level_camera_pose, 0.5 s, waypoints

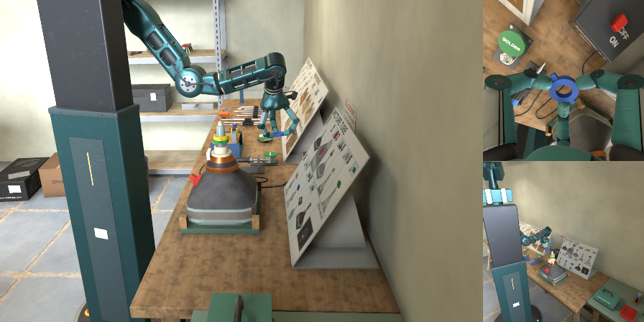R 109 436 1359, 10 99 -10, 13 -11 -99, 37, tips 0 -26 136, 24 14 136, -23 14 136. Base. Camera 1332, -1 36 93, 100 3 0
R527609590510599490513489401037t500500500i500500500m500500500 B500500500

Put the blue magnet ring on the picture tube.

R521609577553581475557445439023t500505498i494496497m506497497
